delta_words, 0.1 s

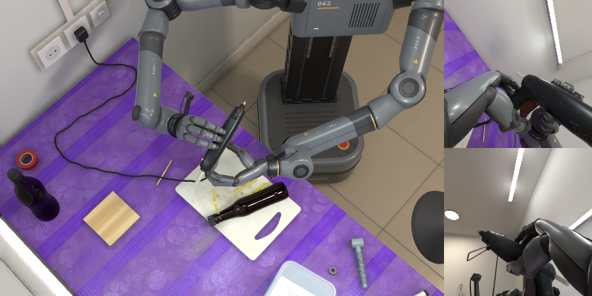R -46 1322 638, 90 -6 -43, -22 -92 -33, 43, tips 18 15 124, 26 74 124, 6 74 124, -15 74 121. L -61 1399 611, -85 -20 50, 52 -13 84, 66, tips 17 -5 124, 27 -88 125, 6 -86 124, -16 -86 121. Camera 1641, -3 91 41, 100 3 0

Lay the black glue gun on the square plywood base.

R right 0 tipaway 0 close 15t504537489i498481496m500491497r499497500 L right 2 up 1 away 1 tipaway 0 open 22t499508500i502484499m500488500r499489499
